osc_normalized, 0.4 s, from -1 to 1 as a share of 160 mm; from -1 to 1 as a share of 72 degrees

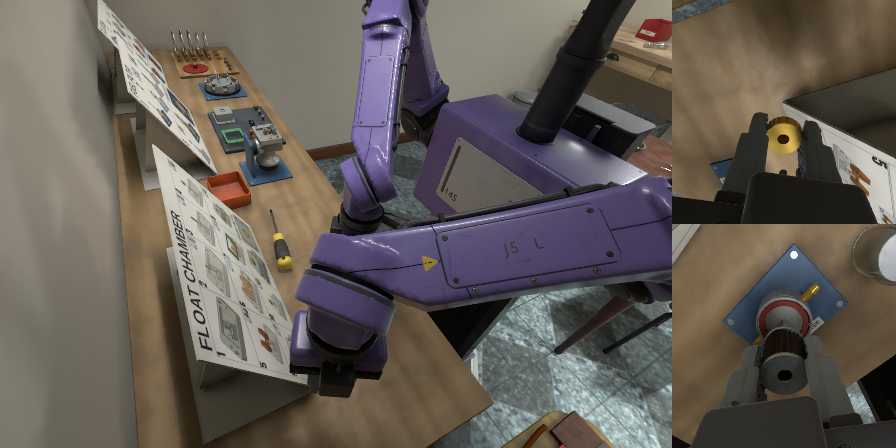R 401 -24 110, 0 0 -100, -62 -78 0, 33. L 550 152 174, 0 0 -100, 85 -53 0, 26. Base. Camera 658 273 603, -41 -58 -70, -86 50 9

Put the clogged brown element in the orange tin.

[0.077, -0.332, 0.289, 0.000, 0.000, 0.000, 0.43, 0.000, 0.000, 0.000, 0.000, 0.000, 0.000, 0.57, 0.000, 0.000, 0.000]
